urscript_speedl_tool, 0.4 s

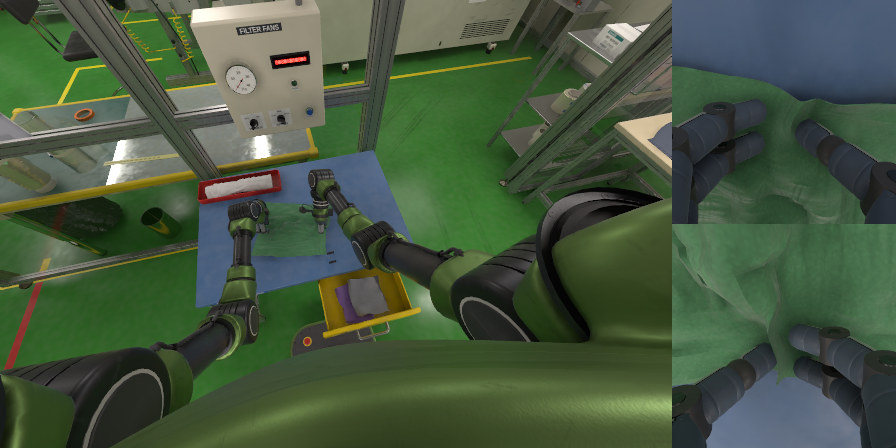R -57 873 451, -1 100 0, 6 0 100, 8, tips 0 -13 145, 12 12 147, -12 13 147. L -299 873 454, 0 100 0, 4 0 100, 18, tips 0 16 146, 12 -19 146, -12 -20 147. Base. Camera 1690, 0 88 47, 100 0 0

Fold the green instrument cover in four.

speedl(in_tool([0.000, 0.000, 0.000, 0.00, 0.00, 0.00]), a=5) # right
rq_move(255) # right
set_thumb([0.000, 0.012, 0.000]) # right
set_index([0.000, -0.014, 0.001]) # right
set_middle([0.000, -0.012, 0.001]) # right
speedl(in_tool([0.000, 0.000, 0.000, 0.00, 0.00, 0.00]), a=5) # left
rq_move(250) # left
set_thumb([0.000, -0.015, 0.000]) # left
set_index([0.000, 0.014, 0.000]) # left
set_middle([0.000, 0.010, 0.000]) # left
set_base([0.000, 0.000, 0.000])
